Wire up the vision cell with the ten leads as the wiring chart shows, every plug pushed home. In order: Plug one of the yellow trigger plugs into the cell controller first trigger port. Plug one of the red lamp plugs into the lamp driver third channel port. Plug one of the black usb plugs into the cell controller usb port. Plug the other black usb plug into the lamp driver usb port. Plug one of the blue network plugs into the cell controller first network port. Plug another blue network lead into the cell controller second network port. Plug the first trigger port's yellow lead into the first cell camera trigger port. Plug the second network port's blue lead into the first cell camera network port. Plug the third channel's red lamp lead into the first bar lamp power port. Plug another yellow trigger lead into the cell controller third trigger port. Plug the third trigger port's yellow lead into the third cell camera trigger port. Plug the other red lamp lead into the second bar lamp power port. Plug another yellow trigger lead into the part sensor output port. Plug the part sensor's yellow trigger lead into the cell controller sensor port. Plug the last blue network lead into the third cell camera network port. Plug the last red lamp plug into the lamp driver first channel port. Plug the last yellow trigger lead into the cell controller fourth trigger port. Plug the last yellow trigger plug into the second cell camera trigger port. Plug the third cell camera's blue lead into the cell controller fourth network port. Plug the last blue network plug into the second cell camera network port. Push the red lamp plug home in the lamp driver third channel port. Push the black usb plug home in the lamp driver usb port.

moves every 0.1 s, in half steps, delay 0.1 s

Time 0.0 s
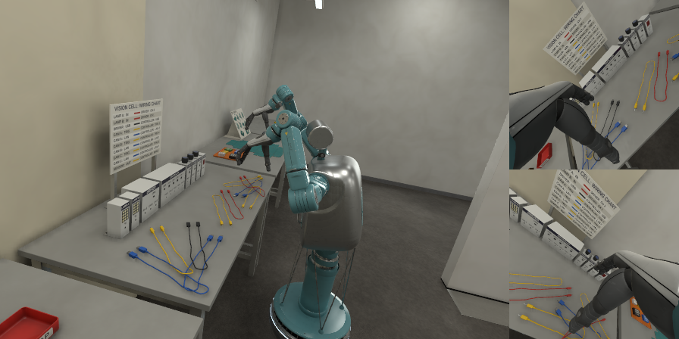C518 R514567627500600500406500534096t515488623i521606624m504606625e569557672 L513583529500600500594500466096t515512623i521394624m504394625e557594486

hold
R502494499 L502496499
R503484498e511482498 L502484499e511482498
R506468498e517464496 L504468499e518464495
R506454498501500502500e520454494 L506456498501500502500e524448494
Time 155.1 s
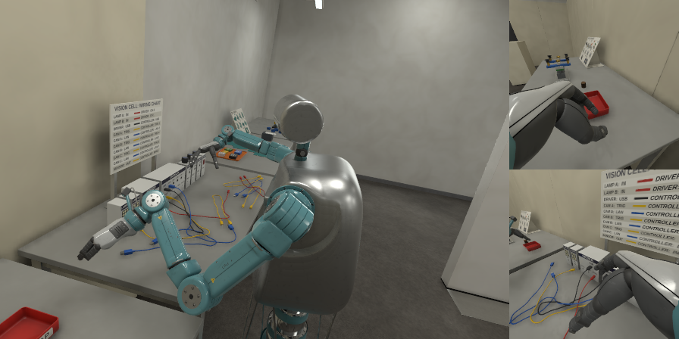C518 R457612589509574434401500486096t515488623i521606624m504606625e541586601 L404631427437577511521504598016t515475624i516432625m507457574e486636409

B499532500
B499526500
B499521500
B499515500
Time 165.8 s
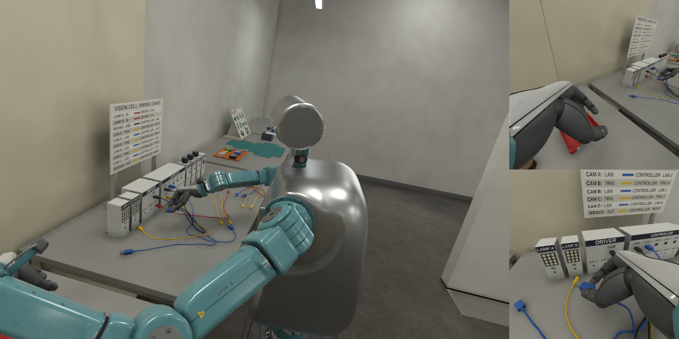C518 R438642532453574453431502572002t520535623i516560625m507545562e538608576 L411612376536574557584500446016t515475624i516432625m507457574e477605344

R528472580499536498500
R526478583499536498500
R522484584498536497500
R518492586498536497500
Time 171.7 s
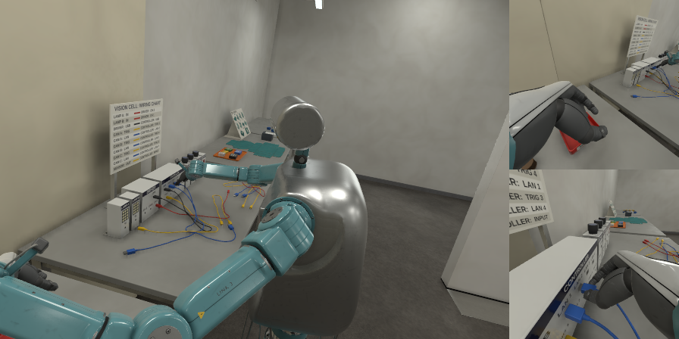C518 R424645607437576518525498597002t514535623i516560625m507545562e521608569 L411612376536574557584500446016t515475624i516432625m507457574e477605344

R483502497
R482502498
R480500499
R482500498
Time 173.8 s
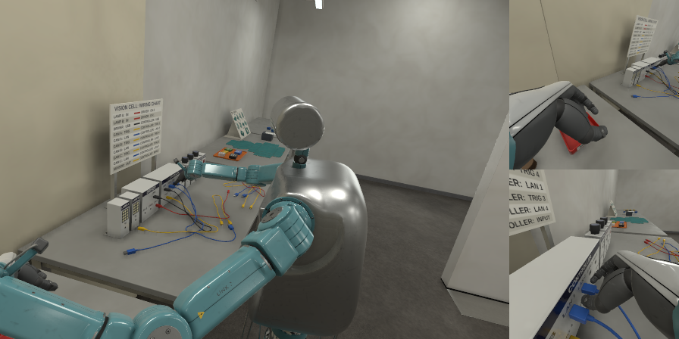C518 R423645607437575518525498597016t515525624i516569625m507544569e519608568 L411612376536574557584500446016t515475624i516432625m507457574e477605344

R512482497t500500501m500499504
R521470488m500499503
R526462474
R523466447e520490513
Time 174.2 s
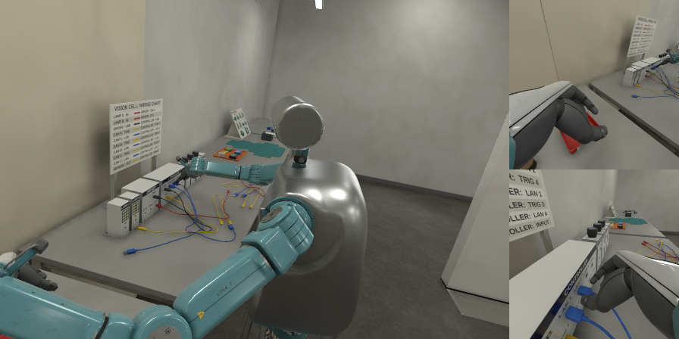C518 R426640605436575518525498597016t515525625i516568625m507543573e522607570 L411612376536574557584500446016t515475624i516432625m507457574e477605344

R513478422500498500500t500503500i499498500
R502492405t501504499i500498500
R492506397498498501500t501510497i501492498m500500498
R487512396t500502500i500499500m499500501
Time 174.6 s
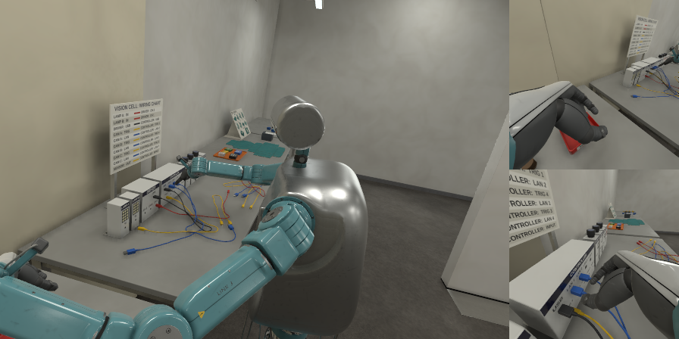C518 R428636589436575517524498597012t515528624i515567625m507543574e525607571 L411612376536574557584500446016t515475624i516432625m507457574e477605344

R488514398500496500500t500505499i500495499m500500499e467520471
R488514398t501507498i501493498m500500497e465518468
R489516400t500497501i500502501m500501501e465522461
R489518400497498499500e463524455
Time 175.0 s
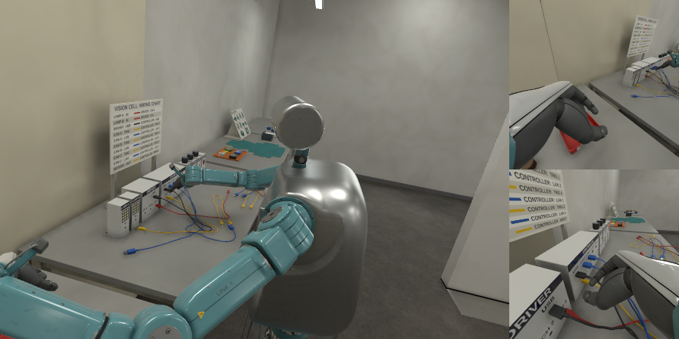C518 R426639567435575516522499598001t516535622i516559623m507543571e518612565 L411612376536574556584500446016t515475624i516432625m507457574e477605344

R489520400t499492502i499506502m500500502e464524452
R487522401498498501500m500500501e463524448
R487524401500496500500e465522444
R487528403e468522440
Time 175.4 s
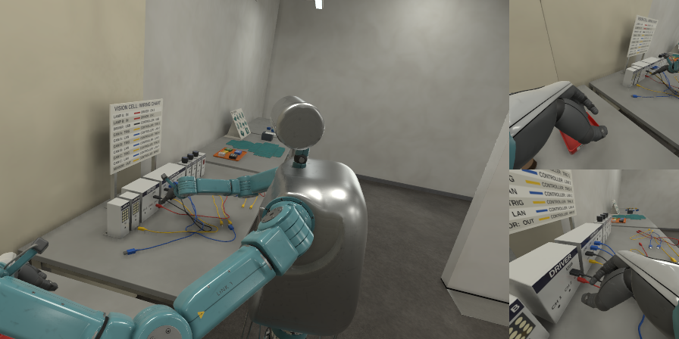C518 R424643545435574514521500598011t515528624i516565626m506544574e510617554 L411612376536574556584500446016t515475624i516432625m507457574e477605344

R486532409498498501500e469520439
R482540428498498501500
R478544452
R480538477
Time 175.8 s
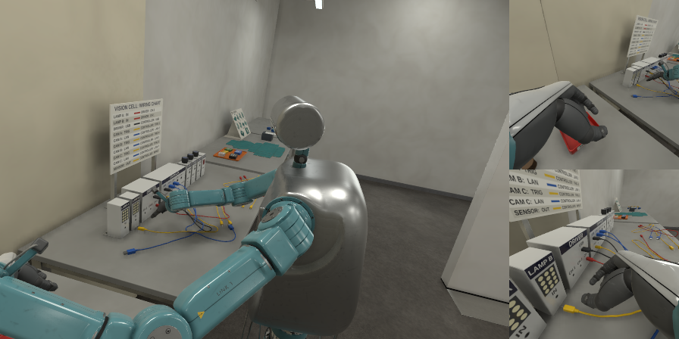C518 R420651528434574513519500598012t515528624i516565626m506544574e504621542 L411612376536574556584500446016t515475624i516432625m507457574e477605344

R487528494
R494516502
R498506501
hold
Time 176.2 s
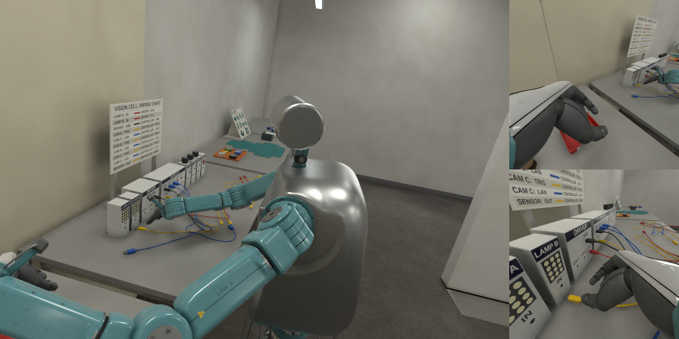C518 R418656526434574513519500598012t515528624i516565626m506544574e503623537 L411612376536574557584500446016t515475624i516432625m507457574e477605344

hold
hold
R487504502500496500500
R471512503500490500500
R461520502500486500500
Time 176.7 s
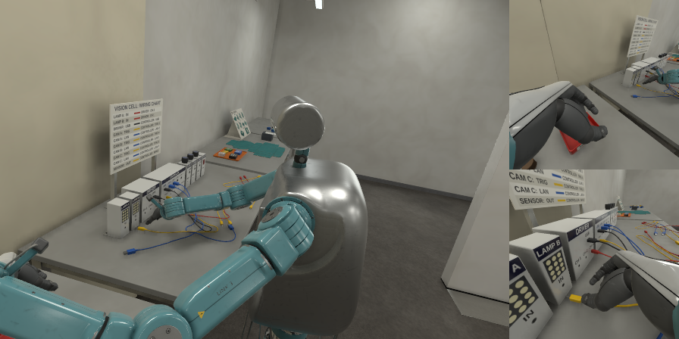C518 R416657526434574511517500599012t515528624i516565626m506544574e502623537 L411612376536574557584500446016t515475624i516432625m507457574e477605344

R462528504500486500500
R474534500
R488534500
R496528501e498502494
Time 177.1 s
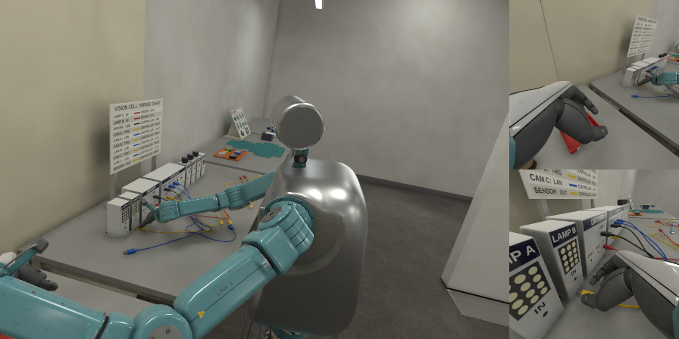C518 R409663527434575506510500600012t515528624i516565626m506544574e501622534 L411612376536574557584500446016t515475624i516432625m507457574e477605344

R497520499
R497510499
R500504500
hold
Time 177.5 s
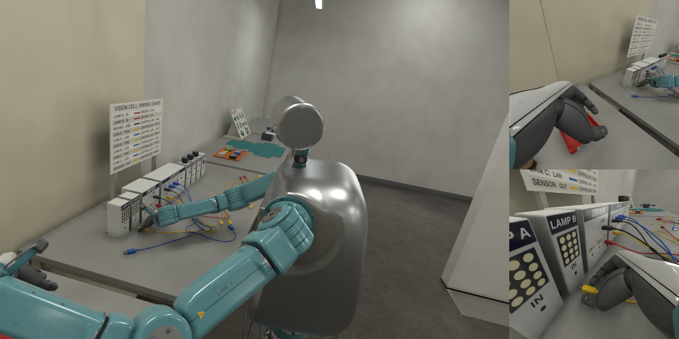C518 R408666527433574506510500600012t515528624i516565626m506544574e500623533 L411612376536574557584500446016t515475624i516432625m507457574e477605344

Rt500504500i500497500
Rt500506500i500495500
Ri500494500
Rt500505499i501494499
Rt500513496i502486495m500500497
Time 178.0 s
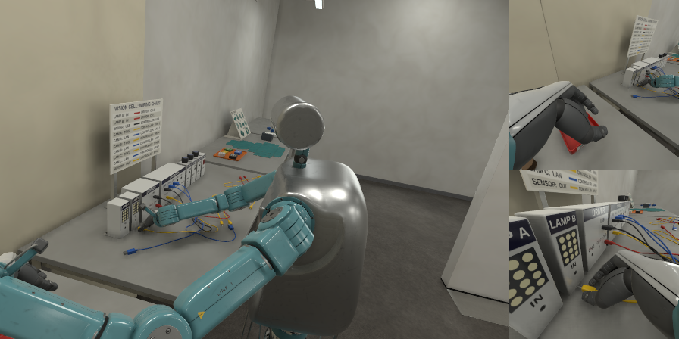C518 R408666527433574506510500600004t516533624i516561626m506544574e500623533 L411612376536574557584500446016t515475624i516432625m507457574e477605344

Ri502488496
Rt500508498i501493498m500500497
Rt501512496i502489496m500500497
Rt501514495i502487495m500500497
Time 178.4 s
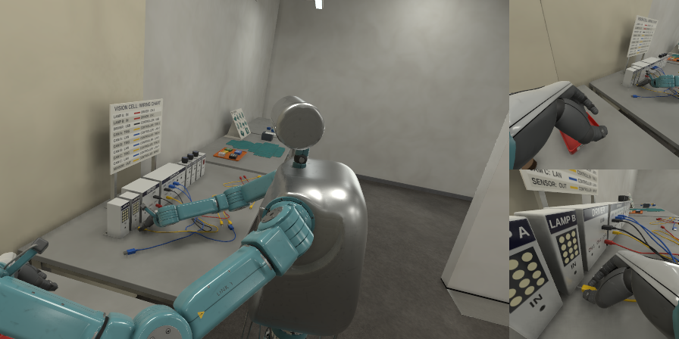C518 R408667527434574506510500600000t516535624i516558625m506544571e500623533 L411612376536574557584500446016t515475624i516432625m507457574e477605344

Rt501515495i502486495m500500497
R500498500m500500497
R500494500m500500497
R500488500t501514495m500500497
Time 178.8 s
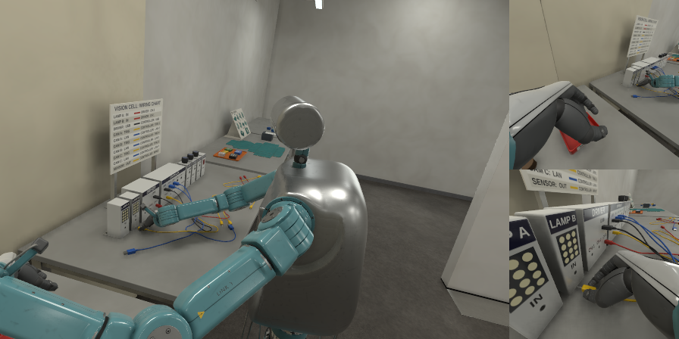C518 R408666527434574506510500600000t516536624i516558625m507544567e500623533 L411612376536574557584500446016t515475624i516432625m507457574e477605344

R500478500i503485494m500500497
R500470500
R500462500m500501498
R500458500
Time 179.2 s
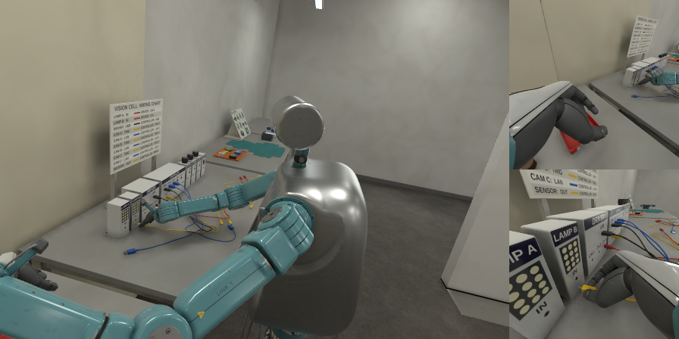C518 R409661527434574506510500600000t516536624i517557625m507544564e500622534 L411612376536574557584500446016t515475624i516432625m507457574e477605344

R498462501
R500472500
R500486500
hold
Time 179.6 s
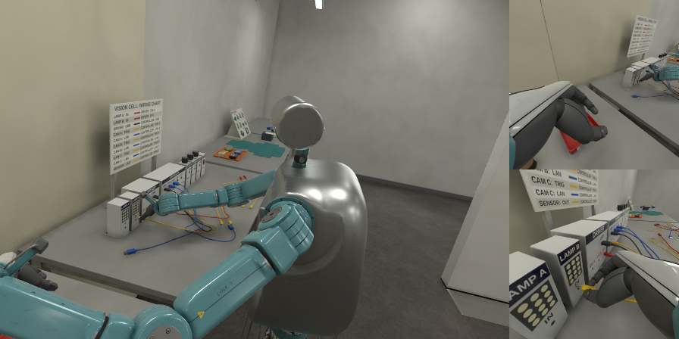C518 R409654527434574506510500600000t516536624i517557625m507545563e499620536 L411612376536574557584500446016t515475624i516432625m507457574e477605344

hold
hold
R518494502e509498518
R540488507
R561484513500502500500
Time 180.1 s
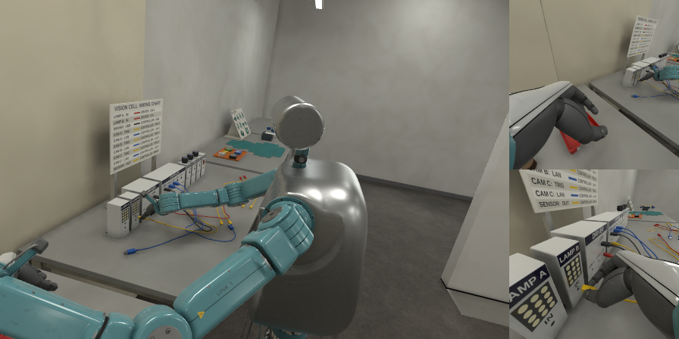C518 R410654527433574506510500600000t516536624i517557625m507545563e500620537 L411612376536574557584500446016t515475624i516432625m507457574e477605344

R574480514t502517494i502482493m500500499
R586476518500504500500t503521492i503479491e547508553
R594474522t503524490i504476489e551504555
R596476530502504499500t504527487i506473486e556500556
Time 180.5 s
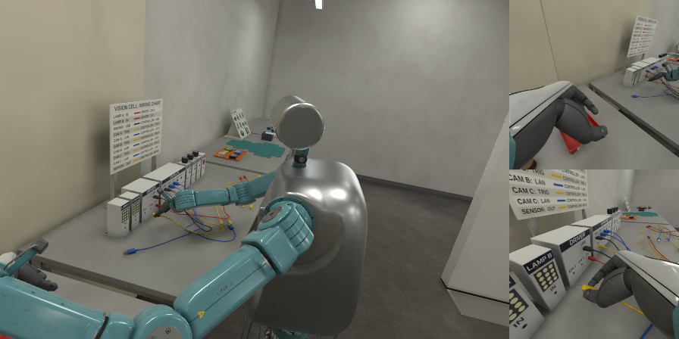C518 R425649530433574507511500599000t516536624i516557625m507545563e509622547 L411612376536574557584500446016t515475624i516432625m507457574e477605344

R593478539t504530485i506471484e562496558
R586484554500504500500t504532484i506469483e568488560
R577490567t504531485e575480563
R572492577499504498500e578470564
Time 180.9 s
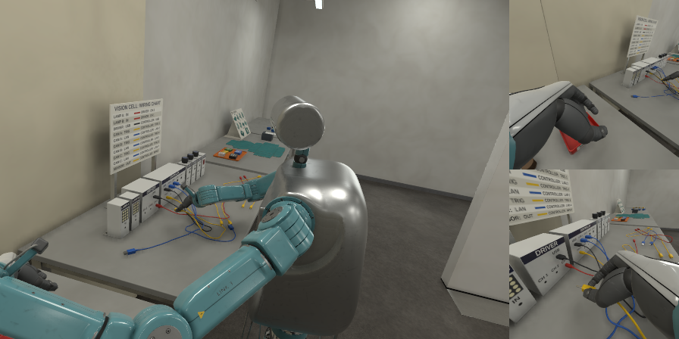C518 R445645538433574509513500599000t517537623i516557625m507545563e522621560 L411612376536574557584500446016t515475624i516432625m507457574e477605344

R565496581499504498500t503528487i505471485e581460562
R559496586502504499500t503521491i504478490m500500499e583450558
R554496589502504499500t502514495i502485494m500501499e583438553
R544496593t501513496i502486495
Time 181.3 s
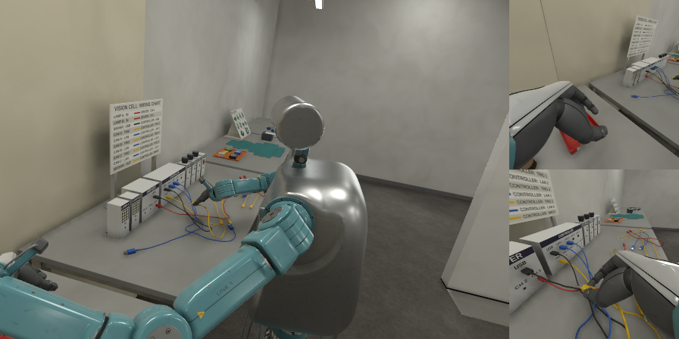C518 R459643555434574510516500599000t516537623i516557625m507545562e539613573 L411612376536574557584500446016t515475624i516432625m507457574e477605344

R533496598500504500500
R521496601500504500500t501514495m500499501
R512496602500504500500
R506496604t501518493i503482492
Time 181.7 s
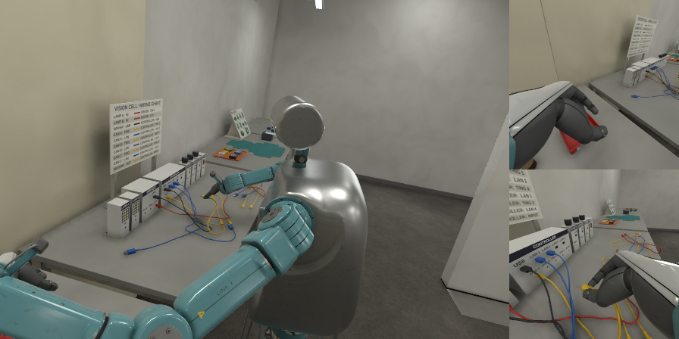C518 R466643576434574512518500598001t517536624i516557625m507546562e554598581 L411612376536574557584500446016t515475624i516432625m507457574e477605344

R503494603500504500500t501521491i504479490
R498490595t502524489i505476488
R492486582t502527487i505473486
R486482562500502500500t503530485i506470484
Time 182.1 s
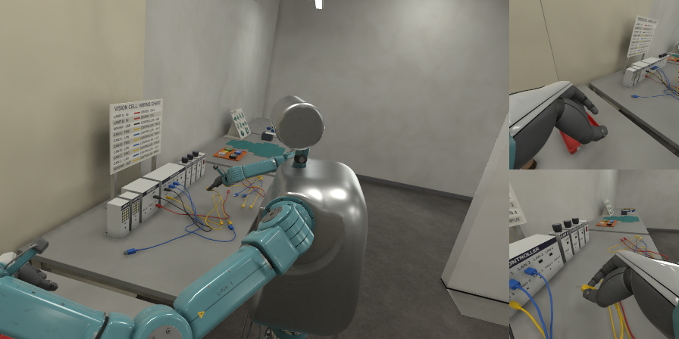C518 R466641598434574513520500598000t517536624i516557625m507545563e560587584 L411612376536574557584500446016t515475624i516432625m507457574e477605344

R481480541t503531485i506469483
R487486520t503528487i506471485
Rt501522491i504478490m500501499
Rt501514495i503485494
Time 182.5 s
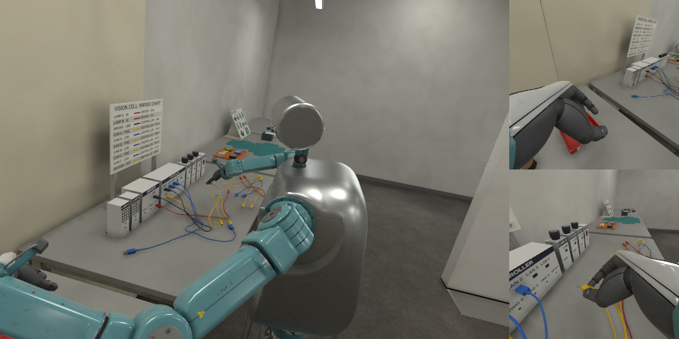C518 R463638607435574514521500598000t517537624i516557625m507545563e560587584 L411612376536574557584500446016t515475624i516432625m507457574e477605344

Rt500513495i502486494
hold
Rm500500501
hold
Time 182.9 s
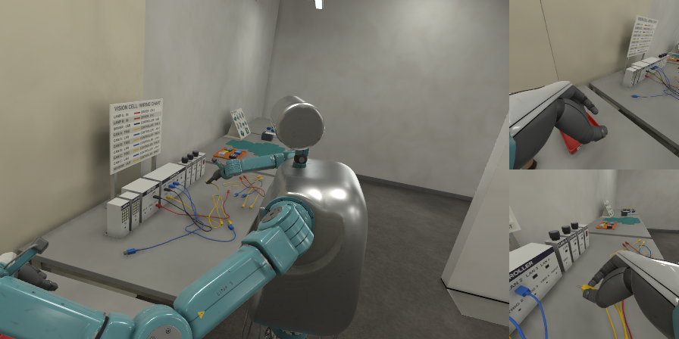C518 R463638608434574514521500598001t517536624i516557625m507546562e560587584 L411612376536574557584500446016t515475624i516432625m507457574e477605344

B500498500
B500487500
B500472499
B500459499
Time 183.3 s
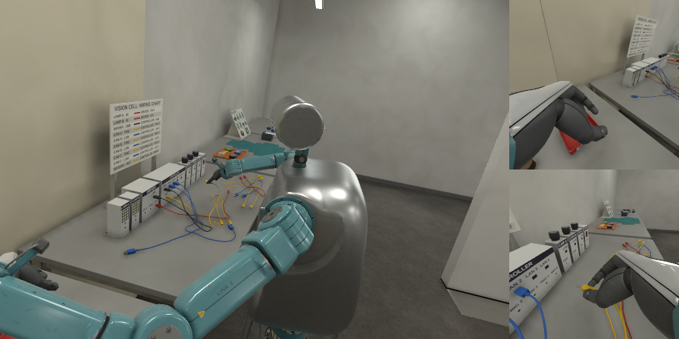C518 R464637609435574514521500598001t516536623i516557625m507546563e560587586 L411612377536574557584500446016t515475624i516432625m507457574e478605347

B501455499
B501460499
R498498497 B500473499
B500489500
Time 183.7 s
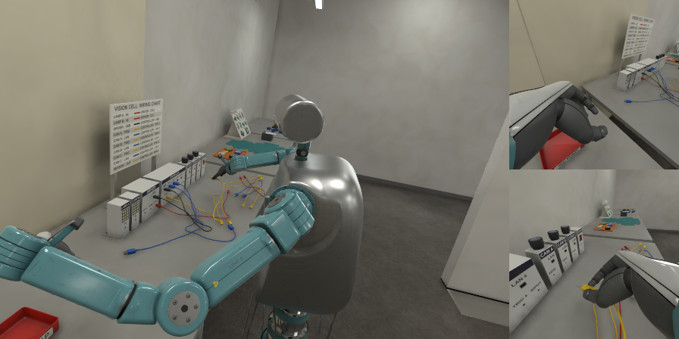C518 R468638628434574514522500598001t516536623i516557625m507546563e564587604 L415611397536574556584500446016t515475624i516432625m507457574e481605365

hold
hold
hold
hold
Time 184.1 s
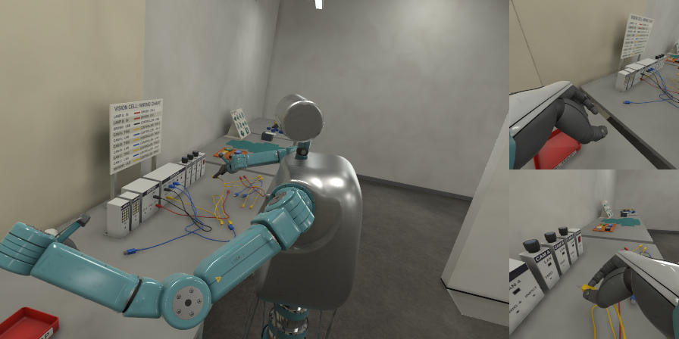C518 R468638630435574514521500598001t516536623i516557625m507546563e565587607 L415612399536574557584500446016t515475624i516432625m507457574e482605368

hold
hold
hold
hold
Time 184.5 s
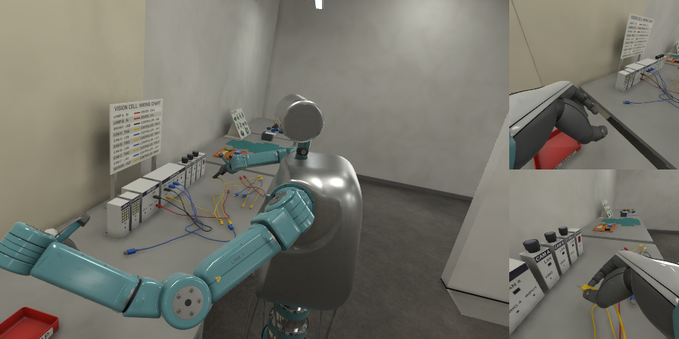C518 R469638630434574514521500598001t516536623i516557625m507546563e565587606 L415612399536574556584500446016t515475624i516432625m507457574e482605367

hold
hold
R486508512
R470516524499500498500
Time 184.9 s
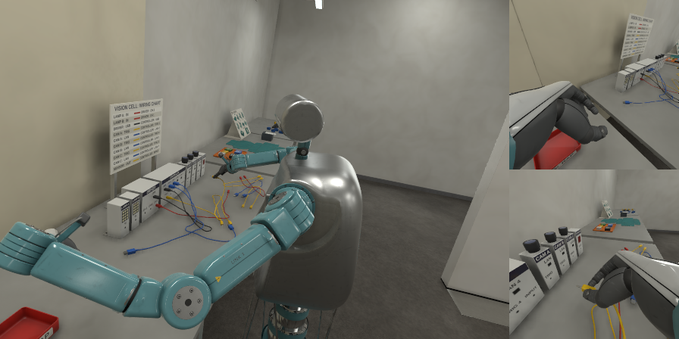C518 R468638631435574514521500598001t516536623i516557625m507546563e565587606 L415612399536574556584500446016t515475624i516432625m507457574e482605368

R455524534
R446528542501500497500
R435534550499502496500t501517494i503483493
R428540554499502496500t501521492i504479491m500499500
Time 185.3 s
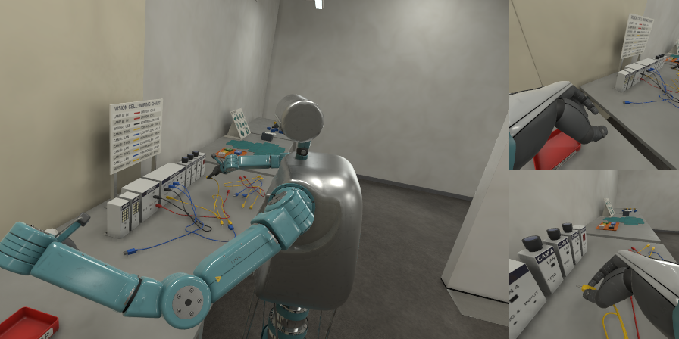C518 R458643639436576514522500598001t516536623i516557625m507546563e557596605 L415612400536574556584500446016t515475624i516432625m507457574e482605368

R429544549t502524490i505476489
R435544540502502496500t502527488i505473487
R447540528t503530485i506470484
R456534517502500499500t503532484i506469483
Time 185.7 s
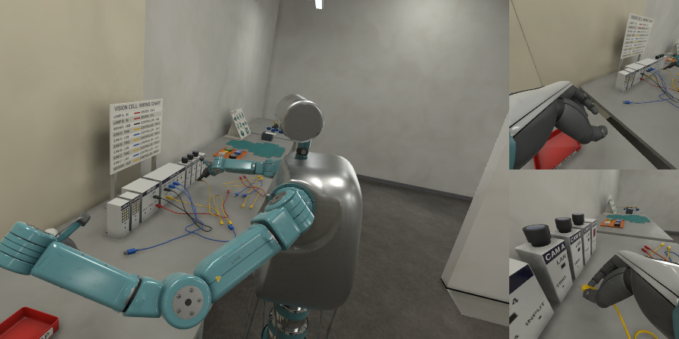C518 R444653648439578514523500597000t516536624i516557625m507545563e540607598 L415612400536574556584500446016t515475624i516432625m507457574e482605368

R469526511
R480518506
R489510502t503529487i505472485
Rt502522491i504478490m500501499
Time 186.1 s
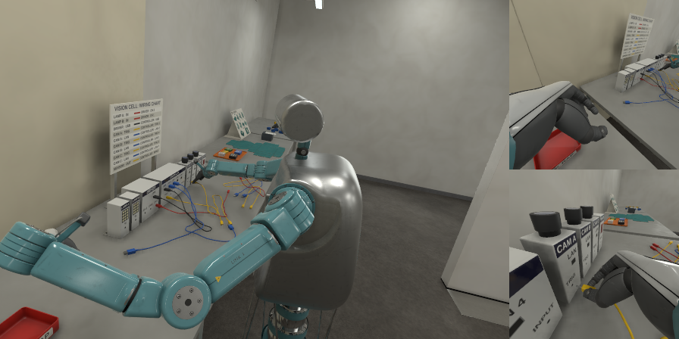C518 R438658650439578514522500597000t516537623i517557625m507545563e529609593 L415612400536574556584500446016t515475624i516432625m507457574e482605368

Rt501514495i502485494
Rt501513496i503486495
Rt501514495
Rm500500501
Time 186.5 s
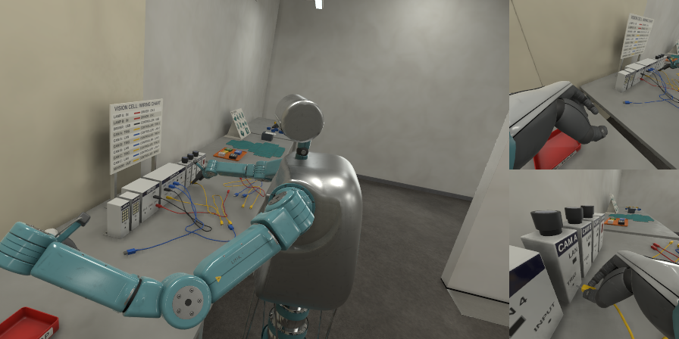C518 R438658650439578514523500597001t516536624i517557625m507546562e529609592 L415612400536574556584500446016t515475624i516432625m507457574e482605368

hold
hold
hold
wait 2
R500500500499506498500
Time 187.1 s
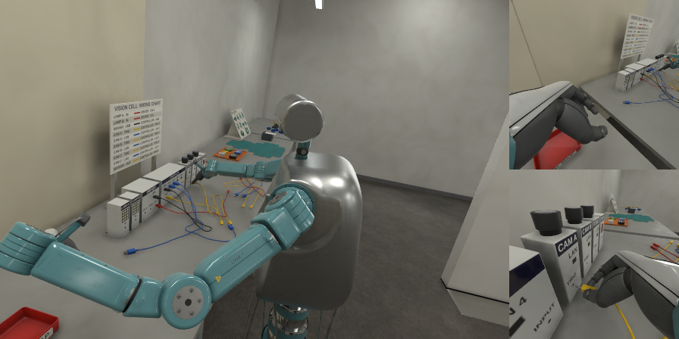C518 R438658650439578514523500597001t516536624i518557625m507546563e529609592 L415612400536574556584500446016t515475624i516432625m507457574e482605368

R497500499499510498500
R493498500
R491498501
R492500503
